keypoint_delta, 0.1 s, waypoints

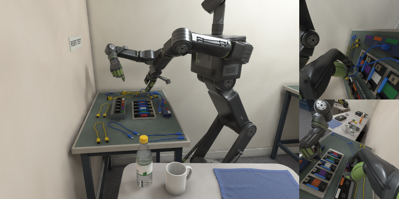R -176 338 1300, 35 94 2, 10 -1 -99, 17, tips 15 25 124, 15 69 126, 6 44 74, -10 40 66, -22 39 60. L -19 417 1300, -48 85 21, -28 8 -96, 0, tips 15 -37 125, 25 -50 126, 7 -53 127, -10 -40 66, -21 -39 60. Base. Camera 553, 0 35 94, 100 1 0

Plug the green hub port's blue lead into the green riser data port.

R500499500500500504501500495t500499500i501500500m500500500r500500500l500500500 L499500500502500500502500500t500491498i499503499m500505498r500500500l500499499 B500500500
